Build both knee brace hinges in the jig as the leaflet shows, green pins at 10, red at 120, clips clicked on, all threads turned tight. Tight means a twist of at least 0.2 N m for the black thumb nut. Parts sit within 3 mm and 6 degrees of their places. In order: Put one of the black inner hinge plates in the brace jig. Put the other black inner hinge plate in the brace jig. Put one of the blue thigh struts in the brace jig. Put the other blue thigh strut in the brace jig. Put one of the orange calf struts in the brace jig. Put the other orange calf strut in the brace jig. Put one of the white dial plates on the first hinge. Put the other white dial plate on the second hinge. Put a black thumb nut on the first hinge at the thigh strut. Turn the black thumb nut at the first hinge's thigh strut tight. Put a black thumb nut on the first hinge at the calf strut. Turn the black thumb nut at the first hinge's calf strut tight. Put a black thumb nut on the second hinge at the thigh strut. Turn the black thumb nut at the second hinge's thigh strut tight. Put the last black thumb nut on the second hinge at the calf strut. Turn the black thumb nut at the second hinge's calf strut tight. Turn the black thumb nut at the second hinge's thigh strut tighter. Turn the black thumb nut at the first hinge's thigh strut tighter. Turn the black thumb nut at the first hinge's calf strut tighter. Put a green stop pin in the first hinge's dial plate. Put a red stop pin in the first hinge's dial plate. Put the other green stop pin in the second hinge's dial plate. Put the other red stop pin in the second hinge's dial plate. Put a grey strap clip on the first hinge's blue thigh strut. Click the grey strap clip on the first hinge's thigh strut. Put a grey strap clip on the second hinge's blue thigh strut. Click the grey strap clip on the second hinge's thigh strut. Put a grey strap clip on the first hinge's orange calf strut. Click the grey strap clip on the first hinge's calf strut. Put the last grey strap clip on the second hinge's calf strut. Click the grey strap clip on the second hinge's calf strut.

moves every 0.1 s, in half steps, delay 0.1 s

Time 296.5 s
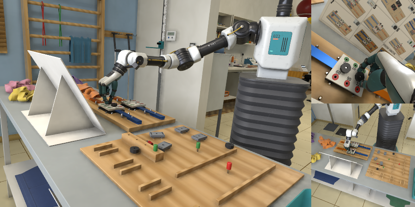C514 R450564508500600499423500437007t506532625i524562626m507545569r490542562l479541556e540513563

Rt512511497i495488496
Ri496488496
Rt510512496
Rt505496500i498503500
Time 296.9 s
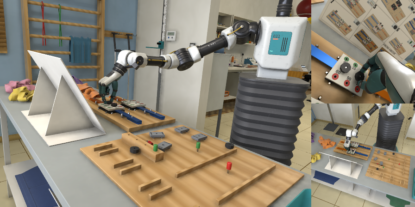C514 R450564508500600499423500437009t511530625i517563626m507545569r490542562l479541556e540513563

Rt504494500i499505500
Rt502495500i501505500
Rt495498500i507502500
Rt488503500i512498500
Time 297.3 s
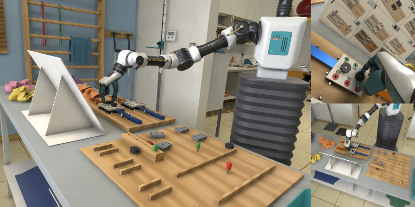C514 R450564508500600499423500437016t515525624i515567626m507545569r490542562l479541556e540513563

Rt486506500i514494500
Rt491508500i509493500
R504496501t499509500i501491499
Rt507512499i495488497
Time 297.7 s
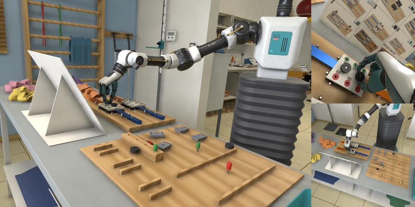C514 R450564508500600499423500437009t500529625i531563626m507545569r490542562l479541556e540513563

Rt510512498i493487496
Rt511508499i494490497
Rt510507499
Rt511507499i494490496
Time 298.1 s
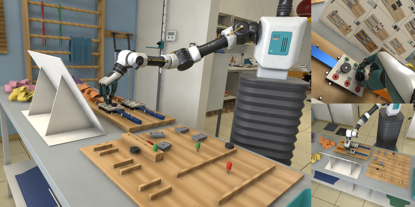C514 R450564508500600499423500437003t503534624i528559626m507545569r490542562l479541556e540514563

Rt511508498i493490496
Rt512508498i493490496
Rt513509497i493490495
Rt514510497i495490496
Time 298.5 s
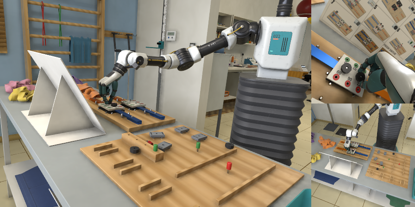C514 R450564508500600499423500436007t505531624i522561626m507545569r490542562l479541556e540514563

Rt514511497i496489496
hold
Rt508510498i498490497
Rt507503499i499497499
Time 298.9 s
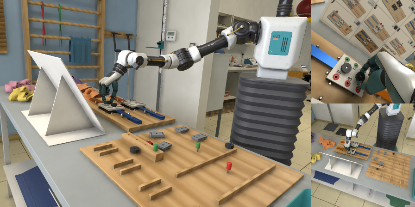C514 R450564508500600499423500436010t509529624i517563626m507545569r490542562l479541556e540514563

Rt506496500i498504500
Rt506495500i499505500
hold
hold
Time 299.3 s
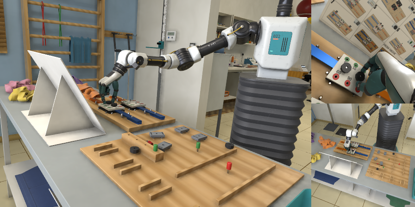C514 R450564508500600499423500437016t515525624i515567626m507545569r490542562l479541556e540514563

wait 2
Rm500500501r500500501
Rt500501500i500501500m499500502r500500502l500498503
hold
R504494501t499498500i499503500m500500502r500500502l500499503
R504488501m500500502
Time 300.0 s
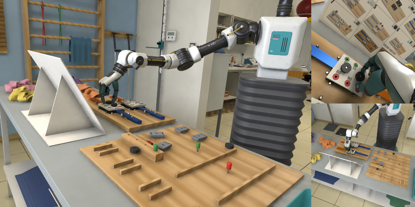C514 R450564508500600499423500437018t516524624i516569626m506545571r490542564l478539558e540514563

R506480501t500496500i500504499r500499501
R512460498t500497500r500499501
R525446489i500502500m500499501
R550456473500502502500r500499501
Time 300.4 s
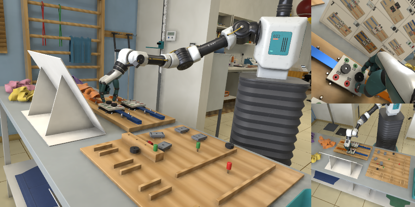C514 R451561508500600500423500437023t515521624i515573625m506545573r490541565l478540559e539513565

R579480455m500499501
R598496446500502500500
R599496443500502498500
R599498441500504498500
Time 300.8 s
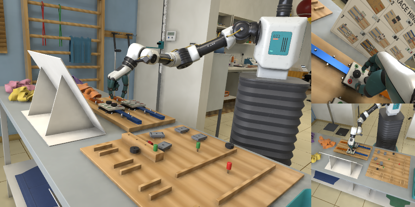C514 R466556499499600500422499438024t515520624i515574625m506543574r490540566l478540559e541514574

R601498439
R601498441500502500500
R601496441500502500500
R599496441
